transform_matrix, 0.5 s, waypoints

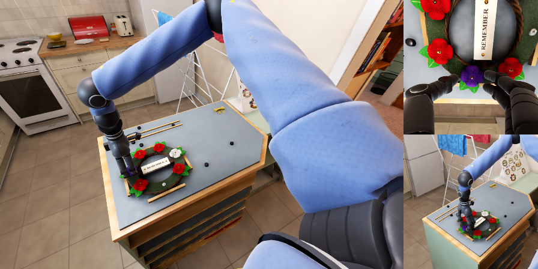R 687 10 74, 1 1 -100, -100 5 0, 54, tips 0 -38 177, 15 38 178, -15 39 178. Base. Camera 131 -43 682, 64 -35 -68, -48 -88 0
matrix: -0.049 -0.999 0.005 0.687 -0.999 0.049 0.005 0.010 -0.006 -0.005 -1.000 0.074; gripper: 0.054; thumb: 0.000 -0.038 0.177; index: 0.015 0.038 0.178; middle: -0.015 0.039 0.178
base: 0.000 0.000 0.000

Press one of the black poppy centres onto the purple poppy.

matrix: -0.050 -0.999 0.004 0.687 -0.999 0.050 0.006 0.010 -0.006 -0.004 -1.000 0.114; gripper: 0.071; thumb: 0.000 -0.047 0.177; index: 0.015 0.046 0.178; middle: -0.015 0.046 0.178
